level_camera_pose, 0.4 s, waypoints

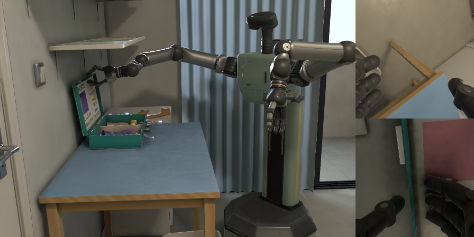R -484 256 2021, -99 14 -1, 14 99 0, 23, tips 0 -21 145, 23 20 146, 0 20 146, -23 20 146. L 349 381 1366, -20 90 -39, -45 -44 -78, 81, tips 0 50 145, 23 -49 147, 0 -49 146, -23 -49 147. Base. Camera 1352, -1 24 97, 100 3 0
R379564755401514499514599500023t500500500i500500500m500500500r500500500 L587595591480590461455456422081t500500500i500500500m500500500r500500500 B500500500

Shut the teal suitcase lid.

R379564755401514499514599500016t500504500i500497500m500497500r500498500 L587595591480590461455456422082t500501500
